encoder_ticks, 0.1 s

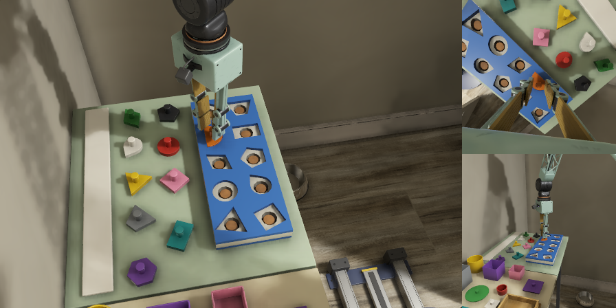R joints 47 43 104 0 34 -83, 555 -568 860, 0 0 -100, 59 -81 0, 34. Torso joints 92. Camera 639 133 1644, -11 -61 -79, -98 19 0
2586,2536,3226,2049,2430,1099,34,92

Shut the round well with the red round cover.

2570,2537,3185,2049,2471,1116,34,92
